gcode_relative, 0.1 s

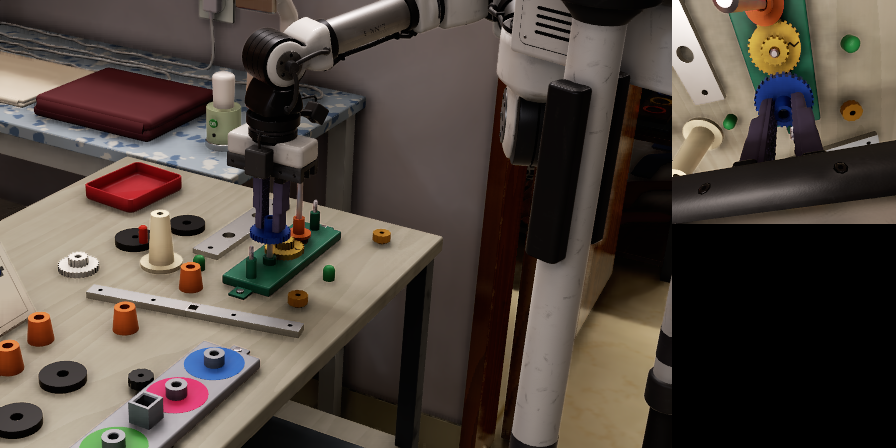R 597 91 79, 0 1 -100, -95 -30 -1, 15. Base. Camera -396 1015 716, 62 -66 -43, -71 -70 4

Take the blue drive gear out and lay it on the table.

G91 G1 X-0.4 Y-0.8 Z12.8 A0.0 B0.0 C0.0 S0.4
